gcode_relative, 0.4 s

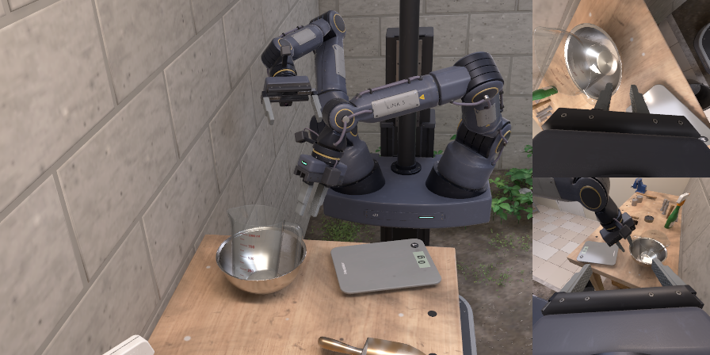R 287 -263 278, 83 34 -45, 43 -89 12, 110. L 490 -207 142, 32 -32 -89, -67 59 -45, 32. Camera 1639 21 866, -85 -23 -48, -22 97 -9

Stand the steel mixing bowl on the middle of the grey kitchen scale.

T2 G91 G1 X2.1 Y-3.2 Z-2.2 A0.4 B-0.5 C-0.9 S31.9
